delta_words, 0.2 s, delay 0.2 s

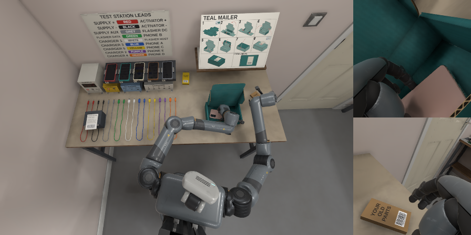R 544 994 571, -10 96 25, 90 -2 43, 82, tips 17 -3 124, 28 96 125, 6 96 125, -17 96 121. L 281 1093 509, -20 98 7, -10 5 -99, 45, tips 16 -3 124, 27 -85 125, 6 -45 63, -14 -43 56. Base. Camera 1940, -3 91 41, 100 3 0

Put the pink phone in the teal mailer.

R right 0 close 1t500500500i500499500m500500500r500500500 L down 5 tipaway 0 close 15t503476499i498521497m500500500r500500500
